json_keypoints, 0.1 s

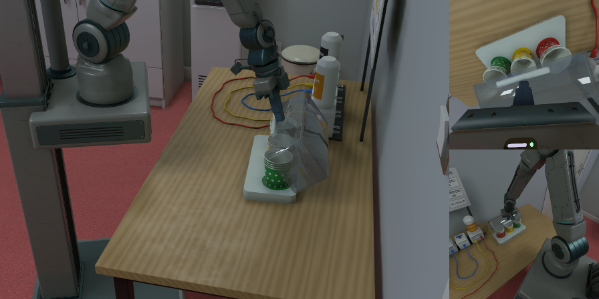R 505 -149 171, 28 -17 -95, 53 85 0, 0. Base. Camera 163 -1371 856, 14 84 -53, 99 -15 2
{"arm": {"points": [471.4, -128.3, 284.9, 499.4, -157.1, 171.4, 510.0, -140.1, 171.5]}, "base": [0.0, 0.0, 0.000]}

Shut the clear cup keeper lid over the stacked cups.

{"arm": {"points": [442.6, -119.0, 268.9, 468.5, -146.6, 154.6, 479.1, -129.6, 154.6]}, "base": [0.1, 0.0, 0.000]}
